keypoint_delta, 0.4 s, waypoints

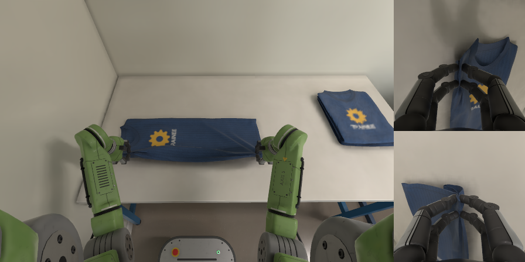R 275 720 373, 0 95 31, 0 31 -95, 0, tips 19 -9 145, 18 6 144, -18 8 144, -18 -8 145. L -309 719 375, 0 95 32, 0 -32 95, 2, tips 19 10 145, 18 -9 145, -18 -8 144, -18 9 145. Base. Head 0 56. Camera 786, 0 83 56, 100 0 0

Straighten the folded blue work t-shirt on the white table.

R500519480501498506501498506t500521488i500472481m500470481r500530481 L500519479500500502500498511t500478488i500531481m500529482r500470482 B500500500 E499500
